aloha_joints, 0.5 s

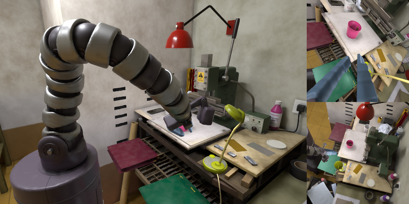R joints 15 6 22 30 12 10 45, 551 34 228, 45 58 -68, 88 -14 46, 27. Torso joints 144. Camera 219 -642 594, 23 93 -30, 97 -24 -1
[0.255, 0.108, 0.386, 0.524, 0.204, 0.179, 0.794, 0.23, 0.144]

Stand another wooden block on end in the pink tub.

[0.384, 0.206, 0.626, 0.498, 0.204, 0.161, 0.762, 0.23, 0.144]
